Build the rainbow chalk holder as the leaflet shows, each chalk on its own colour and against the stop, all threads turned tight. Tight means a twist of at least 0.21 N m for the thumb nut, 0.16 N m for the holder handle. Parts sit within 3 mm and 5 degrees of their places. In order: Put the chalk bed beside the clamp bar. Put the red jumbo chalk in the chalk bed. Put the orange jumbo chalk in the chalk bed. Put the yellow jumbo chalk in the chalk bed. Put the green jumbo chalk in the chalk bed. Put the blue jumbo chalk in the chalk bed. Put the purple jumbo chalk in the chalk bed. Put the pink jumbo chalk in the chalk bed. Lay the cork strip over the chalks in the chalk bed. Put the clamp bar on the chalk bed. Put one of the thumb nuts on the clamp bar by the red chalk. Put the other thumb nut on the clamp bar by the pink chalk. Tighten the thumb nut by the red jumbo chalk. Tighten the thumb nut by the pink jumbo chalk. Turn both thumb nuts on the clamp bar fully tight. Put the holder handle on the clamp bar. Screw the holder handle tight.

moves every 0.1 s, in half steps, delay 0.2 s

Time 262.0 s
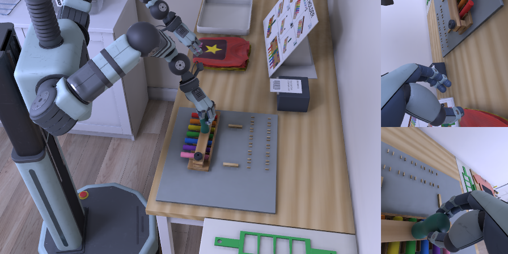C546 R500754507501600501563500422026t512519604i520558605m504558605r492536547e460663487 L493745592544585530443500582036t513485604i520436605m505436605r492466556e418649613

hold
R498506496498512500500
R498506496498520500500
R498506496500516500500
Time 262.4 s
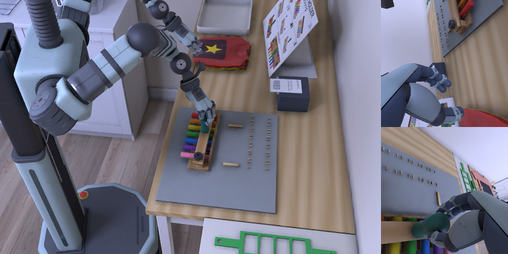C546 R500754507501600501559500419025t512520604i521558605m503557604r492536547e460664488 L493745592544585530443500582036t513485604i520436605m505436605r492466556e418649613

hold
hold
R500504496500488502500
R502502496500476502500t509527491i497487496m501489496
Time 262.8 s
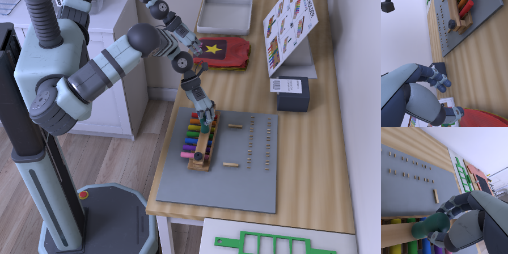C546 R500754507501600501554500416025t512520604i521558605m503557604r492536547e460665489 L493745592544585530443500582036t513485604i520436605m505436605r492466556e418649613

R502502496500482500500t502509498i499496499m501496499
R500500496500492500500t498500500i501500500m500501500
R500496498500496500500t497500500
R498492498500496500500
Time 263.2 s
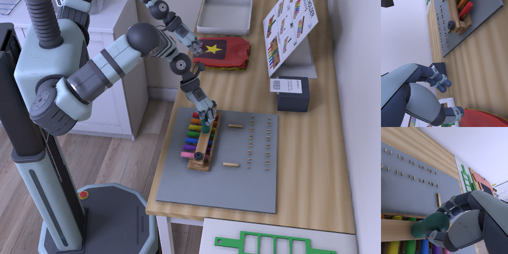C546 R500754507501600501564500423028t514518605i521559605m503557605r492536547e460662487 L494745592543585530443500582036t513485604i520436605m505436605r492466556e418649613

Rt499501500i499500500m500501500
Rt499499499i499503500m500502500
Rt500494499i499507500m500507500r500499502
Rt500491499i499510500m501509500r500499504
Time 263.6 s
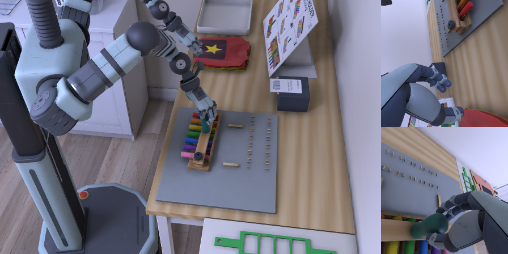C546 R500753507501600501566500425031t512516605i521560605m503559605r492536547e460661486 L494745592543585530443500582036t513485604i520436605m505436605r492466556e418649613

Rt501495500i499506500r500499504
R500498498i500502500m502503500r500499505
Rt501501501i500499500r500499504
Rr500499503
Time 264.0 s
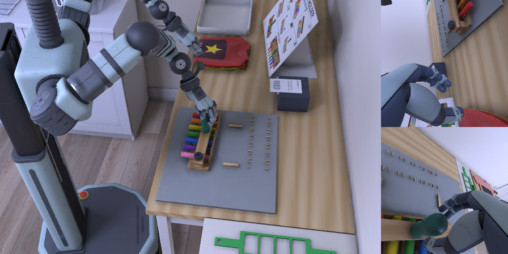C546 R501753507501600501566500425046t512510604i520568605m504568605r492535552e460661486 L494745592543585530443500582036t513485604i520436605m505436605r492466556e418649613

hold
Rr500500501
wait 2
R498472490498494500500
R499446480496484502500e483454481
R502456458490466504500e481444469
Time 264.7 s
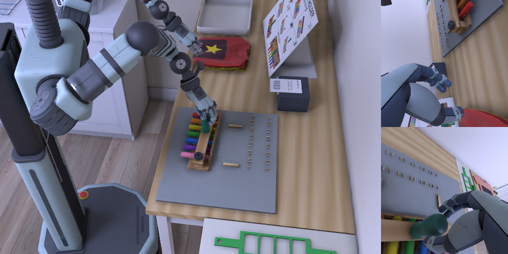C546 R501753507500600500566500425044t513511605i520568605m505568605r492534555e459659486 L494745592543585530443500582036t513485604i520436605m505436605r492466556e418649613

R504480438486450505500
R505494428484444507500
R505500428482442507500
R505500430482440505500
